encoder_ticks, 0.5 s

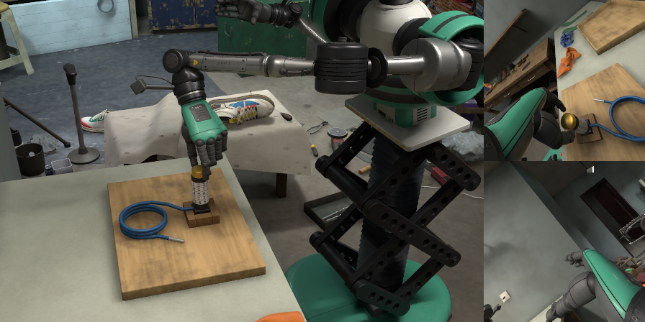R joints -25 -2 78 138 122 -56 13, 267 -433 1093, 77 63 0, 59 -72 35, 96, tips 15 -12 123, 21 106 124, 4 106 125, -13 107 122, -28 104 102. L joints 108 7 -106 59 83 -113 141, 583 104 951, 0 0 -100, 8 -100 0, 25, tips 15 -19 124, 15 -74 125, 6 -44 74, -10 -40 66, -22 -39 60. Torso joints 224. Base. Camera 920 1068 1583, -35 -78 -52, -91 41 0
1761,2028,2932,3613,3439,1415,2190,96,15,-12,123,21,106,124,4,106,125,-13,107,122,-28,104,102,3273,2126,847,2714,2992,766,3651,25,15,-19,124,15,-74,125,6,-44,74,-10,-40,66,-22,-39,60,224,0,0,2048

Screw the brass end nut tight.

1761,2028,2932,3612,3440,1415,2190,96,15,-12,123,21,106,124,4,106,125,-13,107,122,-28,104,102,3276,2021,749,2496,3165,733,3761,25,15,-20,124,15,-74,125,6,-44,75,-10,-40,66,-21,-39,59,224,0,0,2048
